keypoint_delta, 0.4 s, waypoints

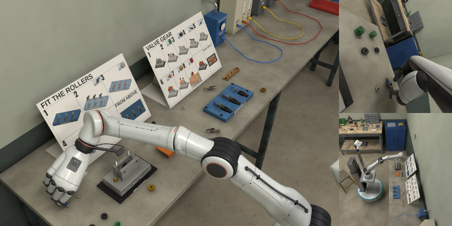R -360 1056 758, -45 89 8, -25 -4 -97, 15, tips 22 41 176, 22 93 178, 9 61 105, -14 57 94, -30 56 85. Base. Camera 1099, 0 67 75, 100 0 0

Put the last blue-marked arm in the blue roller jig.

R497508497499499499500499499t500501500i500499499m500500500r500500500l500500500 B500500500
